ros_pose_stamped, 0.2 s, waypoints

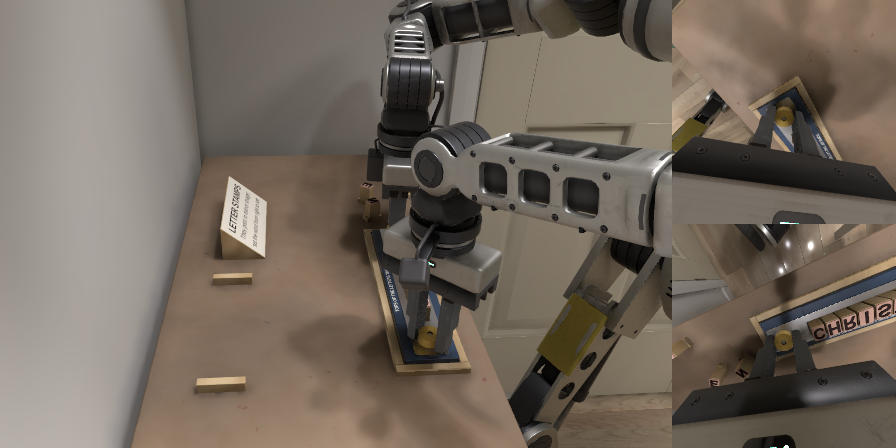R 321 -262 31, 0 0 -100, 55 84 0, 23. L 412 -57 31, 0 0 -100, 37 -93 0, 24. Base. Camera 751 329 468, -42 -75 -51, -88 48 2
right_pose: {position: {x: 0.3212, y: -0.2620, z: 0.0305}, orientation: {x: 0.287, y: 0.958, z: 0.001, w: 0.002}}
right_gripper: {position: 0.0232}
left_pose: {position: {x: 0.4116, y: -0.0567, z: 0.0311}, orientation: {x: -0.982, y: -0.189, z: 0.002, w: 0.000}}
left_gripper: {position: 0.0241}
base: {forward: 0.0000, left: 0.0000, turn_left: 0.000}

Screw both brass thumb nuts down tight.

right_pose: {position: {x: 0.3210, y: -0.2612, z: 0.0312}, orientation: {x: 0.687, y: 0.727, z: 0.001, w: 0.000}}
right_gripper: {position: 0.0158}
left_pose: {position: {x: 0.4117, y: -0.0561, z: 0.0312}, orientation: {x: -0.962, y: 0.272, z: 0.002, w: 0.001}}
left_gripper: {position: 0.0157}
base: {forward: 0.0000, left: 0.0000, turn_left: 0.001}
